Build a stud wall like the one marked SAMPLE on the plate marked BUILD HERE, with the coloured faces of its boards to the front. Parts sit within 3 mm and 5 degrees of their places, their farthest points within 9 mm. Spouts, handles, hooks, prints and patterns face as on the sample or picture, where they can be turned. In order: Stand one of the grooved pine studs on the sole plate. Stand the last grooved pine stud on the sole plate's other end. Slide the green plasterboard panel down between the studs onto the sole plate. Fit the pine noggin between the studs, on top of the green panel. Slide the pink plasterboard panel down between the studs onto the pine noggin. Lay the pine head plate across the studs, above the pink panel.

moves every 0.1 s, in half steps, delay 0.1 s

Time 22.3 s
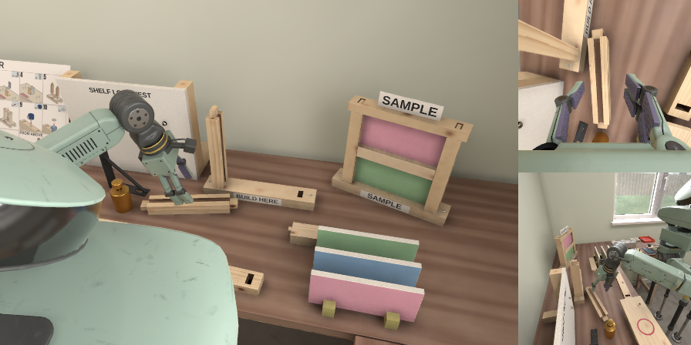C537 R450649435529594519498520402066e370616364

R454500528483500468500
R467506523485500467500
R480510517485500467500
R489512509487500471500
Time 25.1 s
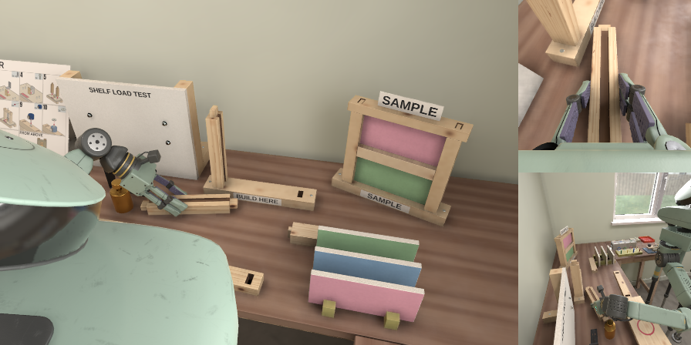C537 R444668442570572501501500400044e369650361

hold
hold
R500486500498500501500
R501470494497498502500
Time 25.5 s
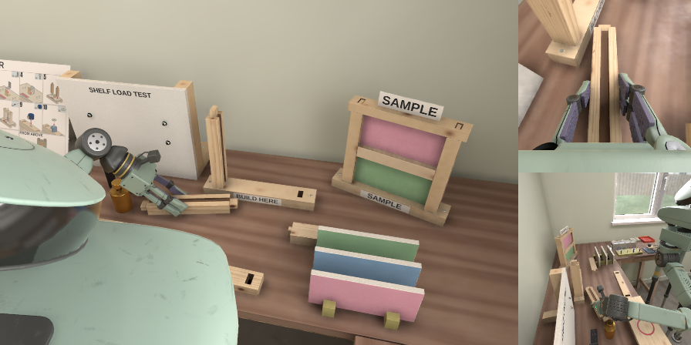C537 R444667442570572501501500400043e369650361

R511456477489494505500
R520448457483490506500
R527448441475484506500
R532452431471478506500
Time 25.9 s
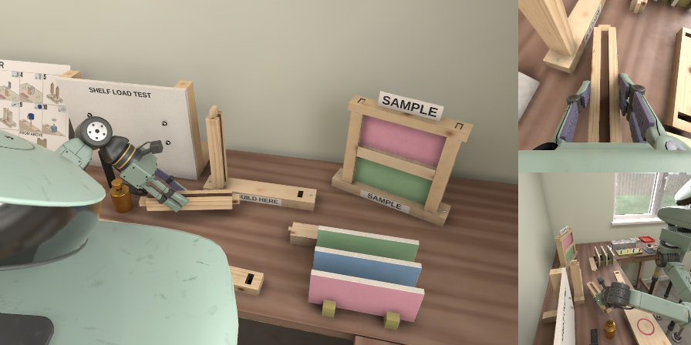C537 R447658436567574498507491401043e367644361

R535456427469476507500
R537458430471478506500
R538458436470476504500
R540458443470476504500
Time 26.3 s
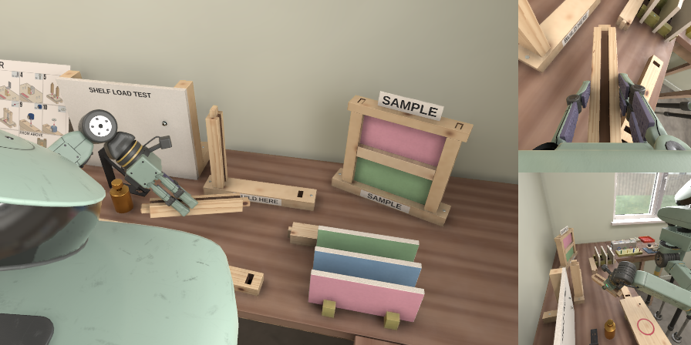C537 R453650422564577494523473407043e365634357

R541458451471476506500
R544456457471474506500e507434500
R546454467471474506500
R547452481473474505500
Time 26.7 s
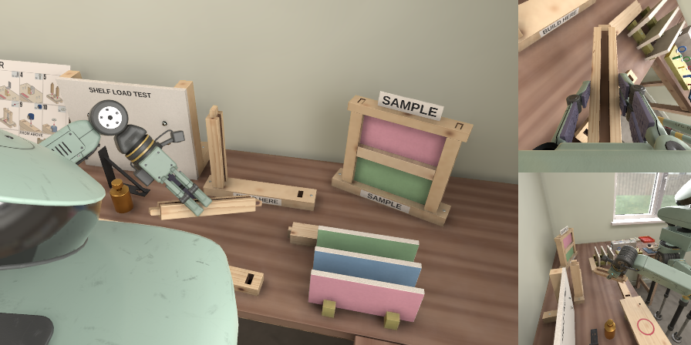C537 R463640410561578488544454423043e365621356

R548450494474474507500
R551446506474472507500
R552446520475472506500
R555444532474472504500
